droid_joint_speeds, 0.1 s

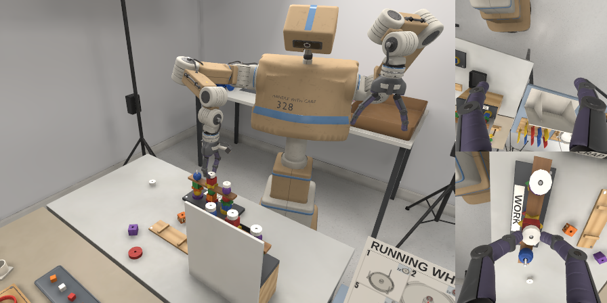R joints 110 37 -113 101 -76 12 166, 402 -290 965, 0 0 -100, 97 -23 0, 22, tips 0 -19 145, 0 19 146. L joints 154 16 -130 85 -85 58 50, 376 250 1237, 3 0 -100, -1 100 0, 126, tips 0 75 146, 0 -74 147. Torso joints 530. Base. Camera 1353 46 1630, -84 -24 -49, -28 96 1

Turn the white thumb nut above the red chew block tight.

[0.00, 0.00, 0.00, 0.00, 0.00, 0.00, 0.00, 0.95, 0.000, -0.042, 0.020, 0.000, 0.053, 0.021, 0.00, 0.00, 0.00, 0.00, 0.00, 0.00, 0.00, 0.00, 0.000, 0.000, 0.000, 0.000, 0.000, 0.000, 0.000, 0.000, 0.000, 0.00]
